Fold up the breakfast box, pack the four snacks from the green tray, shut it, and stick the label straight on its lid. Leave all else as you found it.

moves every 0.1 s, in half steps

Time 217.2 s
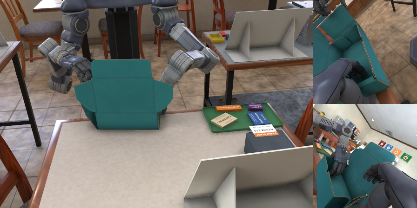C530 R433633526546582465565442450063t514507624i521585625m504585626r487586622l473588609e373668597 L490665519504600500600496507053t515487624i521419625m504419625r487418621l473416609e549638580

R580484493512502514500t501503500
R516496500504502503500
R451502506493500490500
R418502508490500485500t501502501
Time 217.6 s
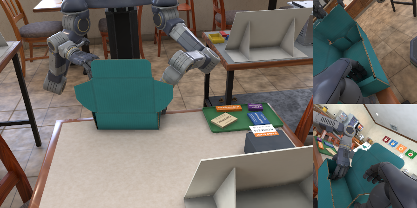C530 R437632526543584467566446448061t514509624i521585625m504585626r487586622l473588609e372665592 L490665519504600500600496506054t515487624i521418625m504418625r487418621l473416609e549638580

R413500508491500487500
R415500507492500489500 Li501499501
R422500508493500490500
R451498506494500494500t500499500e496504522
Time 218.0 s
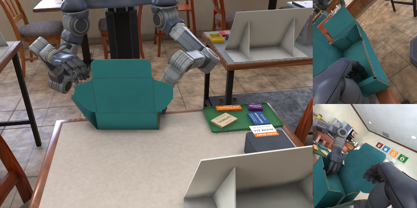C530 R420631528550577461561436452060t515510625i521585625m504585626r487586622l473588609e374670603 L490665519504600500600496507054t515487624i521419625m504418625r487418621l473416609e549638580

R482500501
hold
Lm500497501
hold
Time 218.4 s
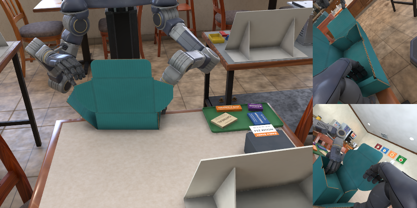C530 R417631528551576460560435453062t515508625i521585625m504585626r487586622l473588609e373670604 L490665519504600500600496507054t515487624i521419626m504418625r487418621l473416609e549638580

hold
R482502492506488511500
R465502482509476520500
R456502478511472524500
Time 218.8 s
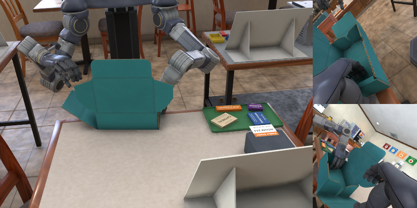C530 R412632525547583469571444458062t515508625i521585625m504585626r487586622l473588609e366665599 L490665518504600500600496507054t515487624i521419626m504418625r487418621l473416609e549638580

R457502480511474524500 Lm500498501
R458502482511474524500 Li500499500
R460502481511472524500
R459502479509472525500
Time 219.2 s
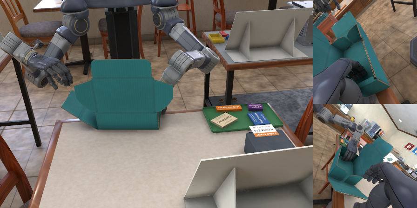C530 R402633522536592485587461471062t515508625i521585625m504585626r487586622l473588609e355652587 L490665518504600500600496507053t515487624i521419625m504419625r487418621l473416609e549638580

R460504481509474525500 Li500498500
R461518482510474522500e465438473
R465536482508476519500e462442489
R485558490506486511500e477478508
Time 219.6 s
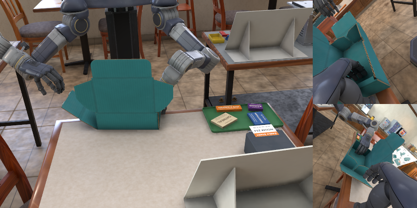C530 R394639518523597496596476486062t515508625i521585625m504585626r487586622l473588609e348639581 L490665518504600500600496506053t515487624i521419625m504419625r487418621l473416609e549638580

R513564495501496502500e500516516
R545526499e513516500
R567478498499500498500e514496476
R585462497e517488464
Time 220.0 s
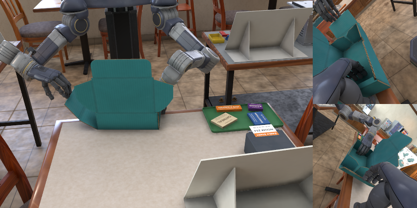C530 R403641517525597497596475486057t515508625i520579625m504582625r487586622l473588609e349640581 L490665519505600500600495507053t515487624i521420625m504419625r487418621l473416609e549638580

R593472495i501509501m500504501e523490463
R593488495497498499500i501509501e528498467 Li500497501m500496501
R588498496494496497500i501502500m500501500
R580512498491494487500i500499500
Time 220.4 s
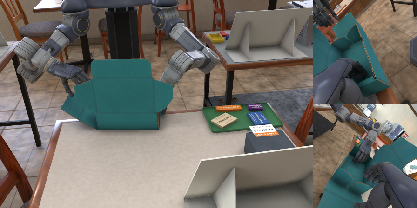C530 R423639516526596495596473490063t515508625i521587626m504586626r487586622l473588609e354640574 L490665519504600500600496507054t515487624i521419625m504418625r487418621l473416609e549638580

R571522496489492479500
R555528497485492472500i500499500
R541530496485494467500
R532532496487494464500 Lm500498501
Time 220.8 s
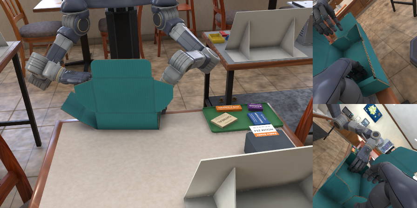C530 R434644515544589488589455497062t515508625i521586626m504586626r487586622l473588609e362651577 L490665519504600500600496506054t515487624i521419626m504418625r487418621l473416609e549638580

R528532496487494464500
R528534496488492465500
R528534496489492467500
R519522497494494480500
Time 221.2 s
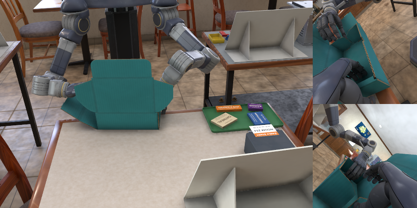C530 R442651514568571484573432508062t515508625i521586626m504586626r487586622l473588609e371661584 L490665519504600500600496506054t515487624i521419626m504418625r487418621l473416609e549638580

R506508499499498494500
Li501498500m500498501
hold
R498494501
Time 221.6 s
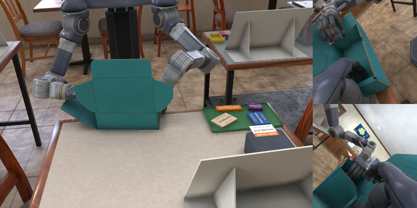C530 R442652514569571484572431508062t515508625i521586626m504586626r487586622l473588609e372662584 L490665518504600500600496506054t515487624i521419625m504418625r487418621l473416609e549638580

R488466502
R473438505501500502500 Lm500498501
R449434507504502512500
R430444508510506522500
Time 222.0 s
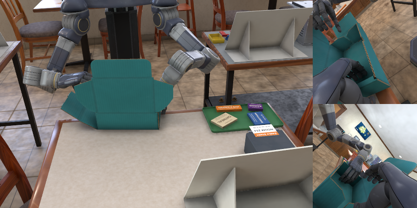C530 R434640515564575485576436506062t515508625i521586626m504586626r487586622l473588609e367658582 L490665518504600500600496507054t515487624i521419625m504418625r487418621l473416609e549638580

R416452509513508529500e443448483
R412458509513508532500e440440485
R411466507513506532500e443440487
R411476507512506530500e451442493
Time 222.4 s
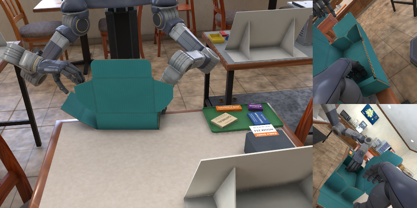C530 R413632517544589490589455496062t515508625i521586626m504586626r487586622l473588609e355646579 L490665518504600500600496507054t515487624i521419625m504418625r487418621l473416609e549638580

R410492505512506527500
R407508505512506527500
R407518505511506528500e464464513 Li500497501
R415520503509506525500e455454522
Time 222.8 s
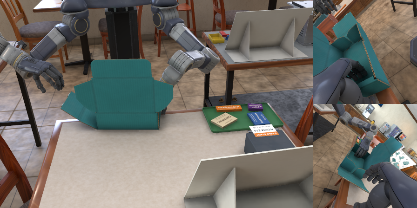C530 R392635518525597496596475488062t515508625i521586626m504586626r487586622l473588609e346637580 L490665518504600500600496507054t515487624i521419625m504418625r487418621l473416609e549638580

R449512502506504515500e470466516
R483502502e489486506
R500500500
hold
Lm500499501
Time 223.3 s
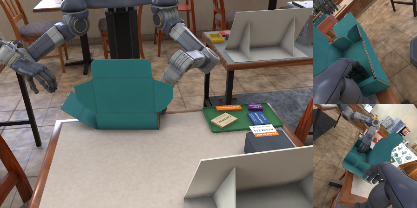C530 R388636518521598497597479487062t515508625i521586626m504586626r487586622l473588609e342632583 L490665519504600500600496507054t515487624i521419626m504418625r487418621l473416609e549638580

hold
R503520501
R504560500501500497500 Li500497500
R512580501500500496500
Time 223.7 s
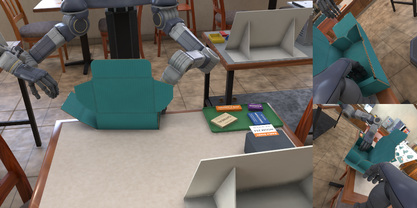C530 R388644518522597498596478486062t515508625i521586626m504586626r487586622l473588609e344636584 L490665519504600500600496506053t515487624i521419625m504419625r487418621l473416609e549638580

R522572499500500496500
R538534498498500496500
R552482499e504496486 Lm500498501
R563450498 Li500496500
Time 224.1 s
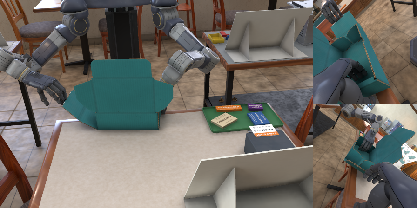C530 R397647518524597497596475486061t515508625i521586626m504584625r487586622l473588609e347642585 L490665519504600500600496506053t515487624i521419625m504419625r487418621l473416609e549638580

R570448499
R576458498
R582470497
R587484496500498500500m501502500e522490465
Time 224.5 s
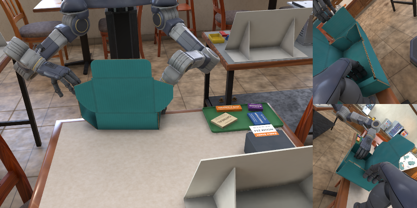C530 R413639517525597496596475487062t515508625i521586626m504585625r487586622l473588609e349638578 L490665519505600500600495506053t515487624i521419625m504419625r487418621l473416609e549638580

R588500496496496497500m501502500e525500471 Li501496501
R581512495491494491500e530518484
R571522496488492482500e532538501
R557526496486492474500
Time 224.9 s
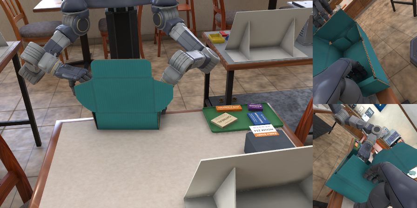C530 R430641515535593491593465493063t515508625i521585626m505587625r487586622l473588609e355642574 L490665518504600500600496506054t515487624i521419625m504418625r487418621l473416609e549638580

R542530498486494469500m500499500
R532532496487494468500 Li500496501
R529534496489494467500
R529534496489492467500
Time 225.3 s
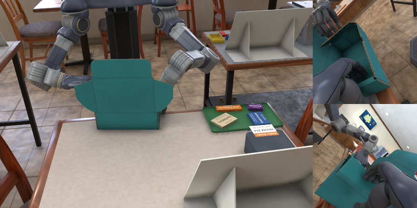C530 R438647514557581485582443502061t515508625i521584626m505586625r487586622l473588609e363654581 L490665519504600500600496507054t515487624i521419626m504418626r487418621l473416609e549638580

R529536496489492467500i499503500
R525530496491494475500
R513516500496496488500
R504504500m499500500
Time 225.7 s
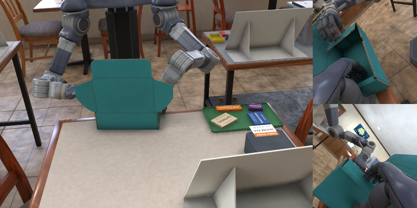C530 R442651514569570484572431508064t515507625i520587625m504586625r487586622l473588609e369660585 L490665519504600500600496506054t515487624i521419626m504418626r487418621l473416609e549638580

Rt500503500i501499500m500499500r500495500l500495500 Li501496500
Rt501508500i501496500m500498500
R504504500502502508500
R509506500501504520500t500507500
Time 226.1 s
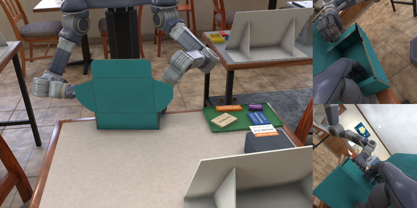C530 R442652514566573483575434507061t515509625i521586625m504585625r487581622l473583609e369660584 L490665519504600500600496507053t515487624i521419626m504419625r487418621l473416609e549638580

R511508499501504531500e477476478
R511510499501504536500e476468472 Li500496500
R509512500502506538500t501505500e479466470
R509512500502506538500t501506500i499495500m500497500r500497500l500497500
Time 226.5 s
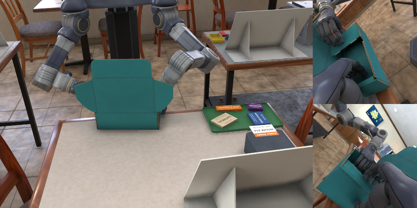C530 R443654513547586482588453504057t515512624i521584625m504584625r487581622l473583609e364654579 L490665519504600500600496507054t515487624i521419625m504418625r487418621l473416609e549638580

R508514498502506538500t501506500m500496500
R506514499502508538500i499495500m500496500r500496500l500497500 Lm501499501
R504512498503508535500t501506500i500496500m500496500r500497500l500497500
R503510496501506531500t501506500i500496500m500497500r500497500l500497500
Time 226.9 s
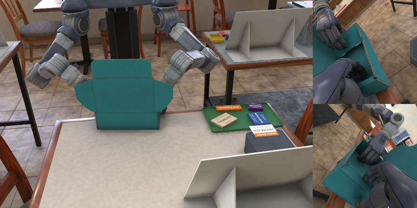C530 R443657513519597482598481498048t515517625i521580625m504579625r487577622l473579609e363646572 L490665519504600500600496507054t515487624i521419625m504418625r487418621l473416609e549638580

R501510497501504527500i500496500m500497500r500497500l500497500
R500510500502504524500t500505499i500495500m500497500r500496500l500497500
R497512499501506522500t500505499i500495500m500496500r500496500l500497500
R497512499501504522500t500505499i500495500r500496500l500497500
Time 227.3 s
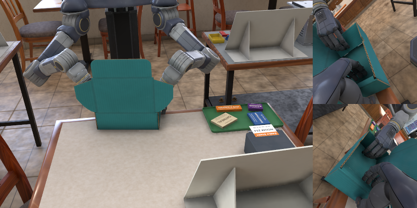C530 R442659513500599483600499495039t516521624i521576625m504575625r487572622l472575609e363640567 L490665518504600500600496507054t515487624i521419625m504418625r487418621l473416609e549638580

R497512499501504522500t500505500m500497500l500497500e504472478 Lm500500501
R497510499501504518500i500496500m500497500r500497500l500497500e502476483
R496508500499502512500t499504500i500496500l500497500
R496506500500500509500t500504499i500495499m500497499r500497500l500497500
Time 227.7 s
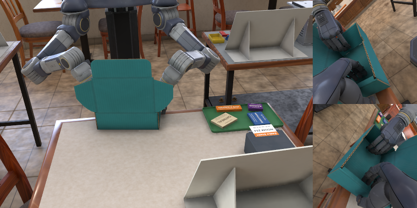C530 R441661513489598483599510493032t515525624i521572625m504572625r487569622l472571609e364636563 L490665519504600500600496506054t515487624i521419625m504418625r487418621l473416609e549638580

R494504501501500502500t500505499m500497499r500497500l500496500
R491502500500500496500r500497500
R491500500500498491500m500498500
R491498500499498489500t500502500
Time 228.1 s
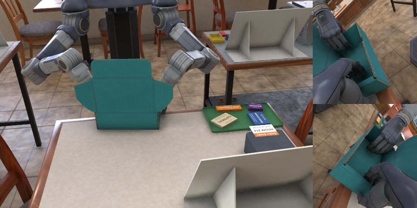C530 R440661513492598483600507494026t516529623i521571625m504570625r487567622l472568609e363637564 L490665519504600500600496506054t515487624i521419625m504418625r487418621l473416609e549638580

R489496501499498485500i500497500m500498500l500499500
R489496501499496480500m500497500r500498499
R491496500499498482500t500502500i500495500l500499500 Lm500501501
R494498501500500491500t500504499i500494499m500496499l500499500 Li500497501
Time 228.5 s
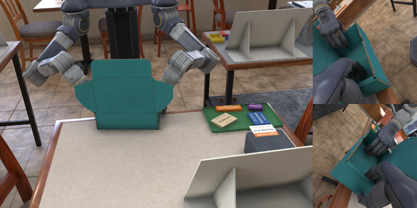C530 R439661513504598483600495496024t516531623i521570625m504570625r487567622l472567609e361642569 L490665519504600500600496506054t515487624i521418625m504418625r487418621l473416609e549638580

Rt500505499i500494499m500495499l500498500
R500500500t500506499i500493499m500495499l500498500 L500500500500500500500
Rt500506499i500492499m500495499
Rt500508498m500495499l500498500 Li500499500
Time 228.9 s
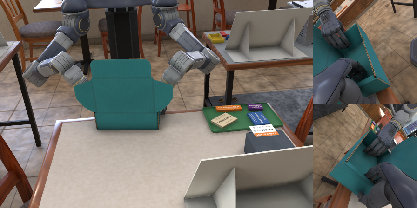C530 R439661513504598483600495496020t516533623i521568625m504567625r487566621l472565609e361642570 L490665518503600500600497506055t515487624i521416626m504419626r487418621l473416609e549638580

Rt501510497i500492498m500495499r500499500 Li500502499
Rt501512497i500491498m500494499l500498500
Rt501512496i500490497r500498500 Li500502499m500500499
R496498502500498496500t501514495m500493498 L502508504500500496500i500501500
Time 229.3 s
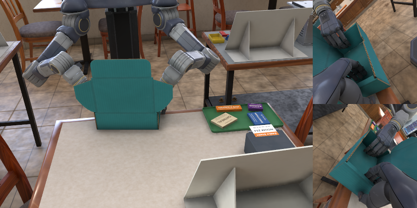C530 R439661513505598483600494496019t516533623i521567625m504567626r487566622l472563609e361642570 L490665518504600500600496506054t515487624i521418625m504419625r487418621l473416609e549638580

R492496502500498487500t501515495i499489497l500499500 L503516505501500493500
R492494502t501516495i499488497m500492498r500497499 L505518504501502493500
R496494500499500494500
Rt501517494i499486496m500490497r501496499 L504518503502500495500
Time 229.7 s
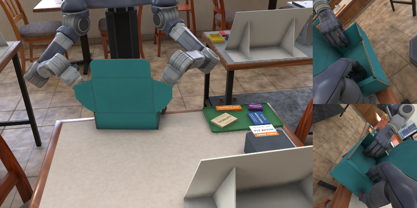C530 R438661513511598483599488497018t516535623i521568626m504567626r487566622l472563609e361645572 L490665519505600500600495506054t515487624i520418625m504419625r487418621l473416609e549638580

Rt501519493i499485496l501498500 Lm500500501
Rt501520492i499484496m500489496 Li501502501
hold
Rt502522491i500483495m500489496r500496499l500498499
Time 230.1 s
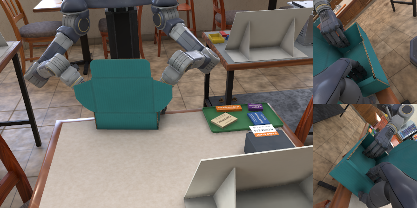C530 R438661513512598483599488497017t516535623i520567626m504566626r488565622l472562610e361645572 L490665519505600500600495506054t515487624i521418625m504419625r487418621l473416609e548638580

R496494497498500496500t502524490
R495494498499500489500t502525489i500482494m501488495
R495492498500500487500t502526489i499482494m501488495r500496499 Li501502501
R496490497499500485500t502526488i499483494
